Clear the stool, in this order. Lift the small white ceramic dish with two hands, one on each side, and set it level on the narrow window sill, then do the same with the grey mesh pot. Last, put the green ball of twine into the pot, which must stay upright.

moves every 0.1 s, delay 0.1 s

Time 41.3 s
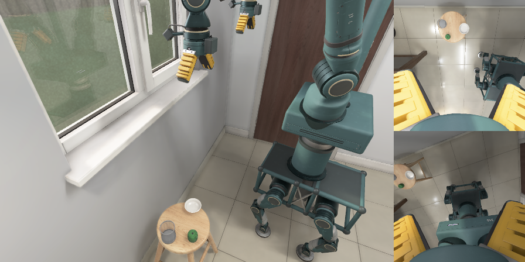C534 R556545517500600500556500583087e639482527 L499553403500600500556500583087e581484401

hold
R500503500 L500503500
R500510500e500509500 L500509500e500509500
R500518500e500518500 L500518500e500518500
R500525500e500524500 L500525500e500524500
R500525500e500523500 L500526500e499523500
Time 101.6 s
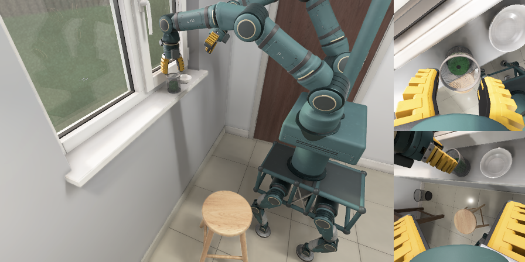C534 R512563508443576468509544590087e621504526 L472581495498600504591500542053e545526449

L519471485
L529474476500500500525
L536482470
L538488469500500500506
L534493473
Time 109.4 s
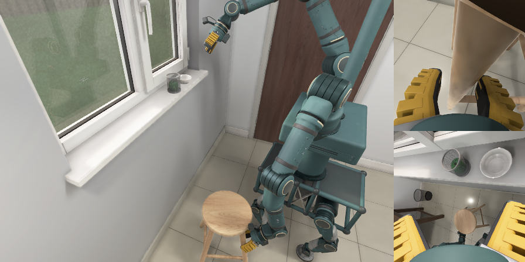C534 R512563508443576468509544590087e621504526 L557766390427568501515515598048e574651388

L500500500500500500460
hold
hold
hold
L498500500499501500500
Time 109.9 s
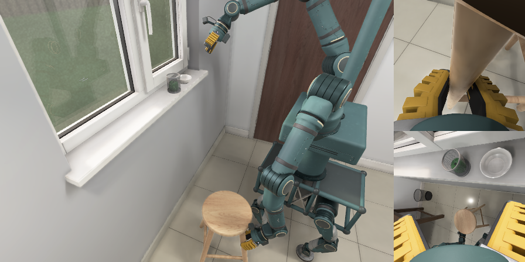C534 R512563509443576468509544590087e621504526 L558766390427568501515516598023e574651388

L497498501498501500500
L496496503497502500500
L494493504497502500500
L493490506496503501500
L494490505496502501500
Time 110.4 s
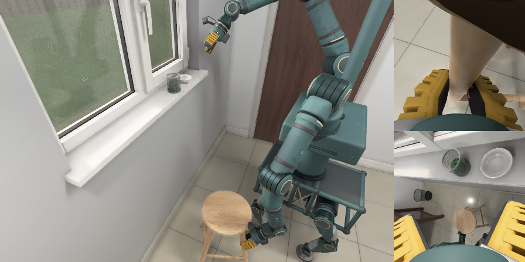C534 R512563508444576468509544590087e621504526 L557765390428569500517518597023e572650388

L495492504497502501500
hold
hold
hold
L495496500499502502500
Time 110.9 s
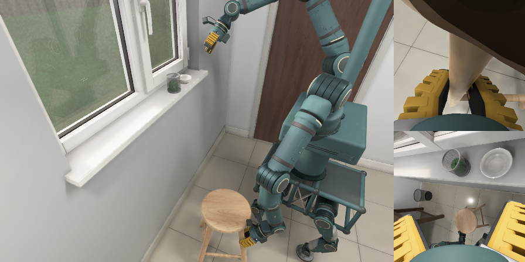C534 R512563508443576468509544590087e621504526 L556763391428569499519521596023e569648388

L491495498499503501500
L487495495499505501500
L484495492499507501500
L481495490499508501500
L478495488499509501500
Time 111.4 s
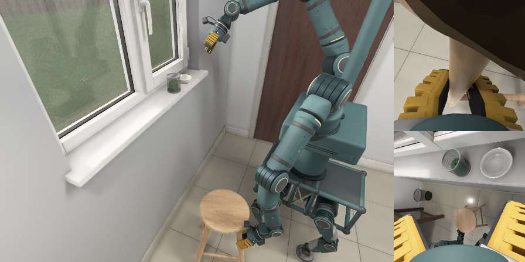C534 R512563508444576468509544590087e621504526 L552763389428570504526521594023e568647388

L477495488499509502500
L478496488499509502500
L478496488499509502500
L478493488499510502500
L478492490499510502500
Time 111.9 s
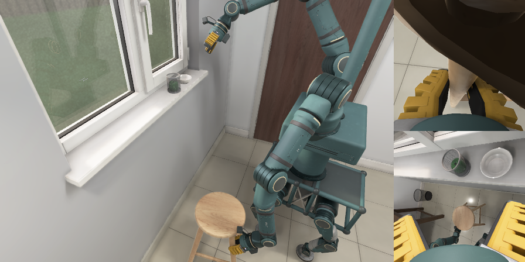C534 R512563508444576468509544590087e621504526 L542763383430570515540521589023e567646388

L478494490499509501500
L481495491499507501500
L486496492499505501500
L492498493500503501500
L496501492501501501500
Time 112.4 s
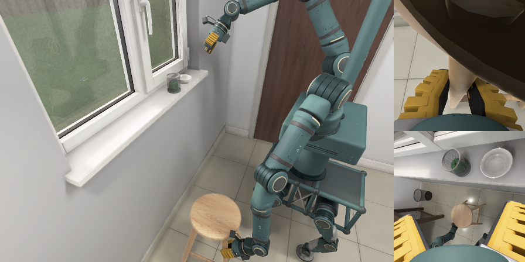C534 R512563508444576468509544590087e621504526 L533762379432569525551521583023e567647388

L500503492502499500500
L503505494502498499500
L505507501503498498500e525512492
L505508500503498498500e533512485
L504506493501498499500e531511485
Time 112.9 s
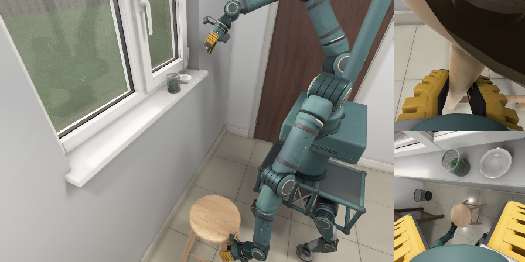C534 R512563509443576468509544590087e621504527 L532764377432568528551516585024e575650387

L503505491e518509491
Le508506496
L502501493499499499500e503504498
Le503503499
Le502504499
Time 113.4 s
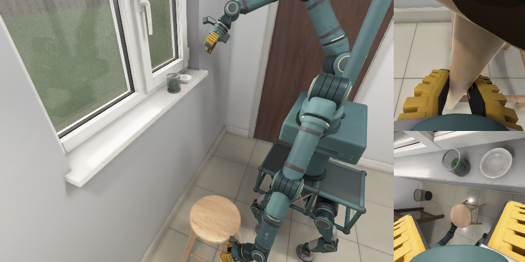C534 R512563508443576468509544590087e621503527 L533765376432568528550515585023e583652384

Le501503499
Le500503499
Le500503498
Le500503499
L501500499500500500500e499504499
Le500504500
Le500504500
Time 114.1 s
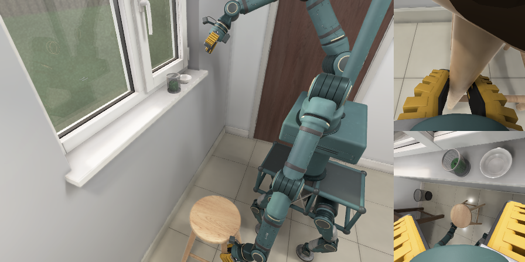C534 R512563509443576468509544590087e621503527 L533765376432568528550516585023e583652384

R500500500 Le501504500
L500504500500500500533e500503499
Le500503499
hold
hold
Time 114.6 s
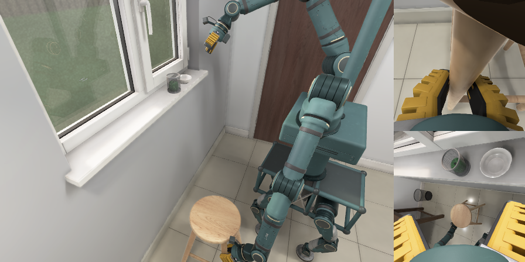C534 R512563509443576468509544590087e621504526 L533766375432567528550516585029e583653383

hold
hold
L501500500
L504496498499499499500
L508491495499498499500
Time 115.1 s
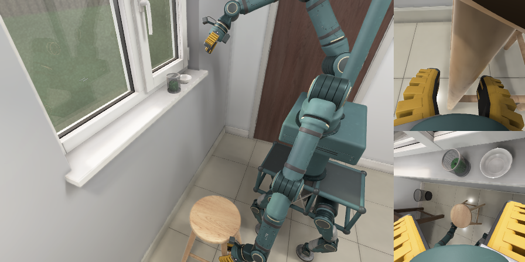C534 R512563508443576468509544590087e621504526 L533766376432568528551515585052e583653384

L512485493
L518482495500498500491
L526481502501497498500
L536484511501496495486
L539493520502496492500
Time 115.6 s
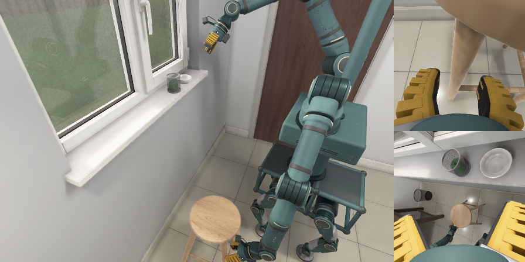C534 R512563509443576468509544590087e621504526 L540759374432569525547515587052e580641369

L539503527503496491482
L537511531503496490500e511504498
L535514533503496490493
L533515534504494490500
L530516537505493490492
